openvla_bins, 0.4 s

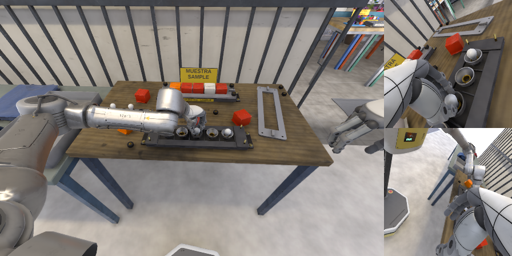R 381 47 366, 0 69 72, -98 -13 12, 59, tips 12 13 134, 26 88 135, 7 88 135, -11 44 71. L 22 7 681, 3 69 73, -68 55 -49, 17, tips 16 -32 134, 25 -66 135, 7 -65 134, -11 -47 61. Base. Head 11 46. Camera 1409, 0 -69 -72

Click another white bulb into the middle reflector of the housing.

128 128 128 128 128 128 145 128 128 128 128 128 128 128 128 128 128 128 128 129 126 127 127 128 128 5 128 127 128 128 127 129 128 128 128 128 128 128 128 128 128 128 128
